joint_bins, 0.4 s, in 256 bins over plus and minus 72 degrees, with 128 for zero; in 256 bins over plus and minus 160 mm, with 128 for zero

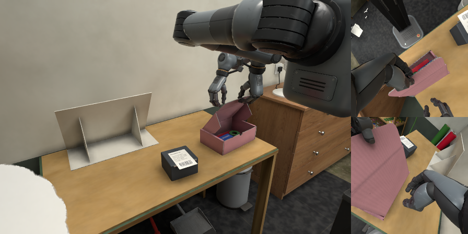R joints 85 28 -122 44 -21 58 88, 617 -62 184, -5 -23 -97, -14 97 -22, 20, tips 17 28 124, 25 65 124, 6 65 124, -13 40 66. L joints 86 30 -91 113 75 -75 -70, 464 -56 254, 70 9 -71, 71 9 70, 0, tips 17 -40 123, 24 -54 124, 6 -53 124, -14 -43 56. Torso joints 764. Base. Camera -235 615 592, 82 -40 -41, -45 -89 -3

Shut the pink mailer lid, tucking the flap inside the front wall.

117 119 128 114 129 126 123 54 128 128 128 128 128 128 128 128 128 128 128 128 128 128 128 128 128 128 128 1 128 128 128 128 128 128 128 128 128 128 128 128 128 128 128 128
